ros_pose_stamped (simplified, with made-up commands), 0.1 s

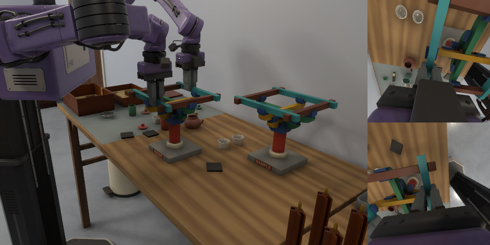R 376 -39 1018, 0 0 -100, -79 -61 0, 15. L 477 136 1019, 0 0 -100, -79 -62 0, 15. Base. Camera 506 -956 1304, -4 93 -36, 100 5 0
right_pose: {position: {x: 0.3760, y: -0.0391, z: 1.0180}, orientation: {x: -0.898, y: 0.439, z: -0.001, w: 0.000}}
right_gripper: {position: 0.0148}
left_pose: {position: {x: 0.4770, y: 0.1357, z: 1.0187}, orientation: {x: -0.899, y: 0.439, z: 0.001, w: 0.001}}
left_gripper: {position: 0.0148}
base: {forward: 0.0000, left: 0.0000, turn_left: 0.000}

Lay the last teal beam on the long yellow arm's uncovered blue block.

right_pose: {position: {x: 0.3753, y: -0.0399, z: 1.0182}, orientation: {x: -0.898, y: 0.439, z: -0.001, w: 0.001}}
right_gripper: {position: 0.0078}
left_pose: {position: {x: 0.4772, y: 0.1357, z: 1.0188}, orientation: {x: -0.899, y: 0.439, z: 0.001, w: 0.000}}
left_gripper: {position: 0.0078}
